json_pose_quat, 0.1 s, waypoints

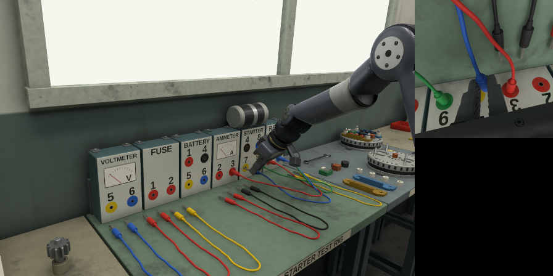R 668 -6 56, 52 19 -83, -36 93 -1, 13. Base. Camera -78 557 423, 85 -44 -28, -45 -89 3
{"arm": {"position": [0.668, -0.006, 0.056], "rotation": [0.283, -0.178, 0.941, 0.050], "gripper": 0.013}, "base": [0.000, 0.000, 0.000]}

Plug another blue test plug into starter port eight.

{"arm": {"position": [0.676, -0.063, 0.110], "rotation": [0.286, -0.098, 0.953, 0.026], "gripper": 0.000}, "base": [0.000, 0.001, 0.000]}
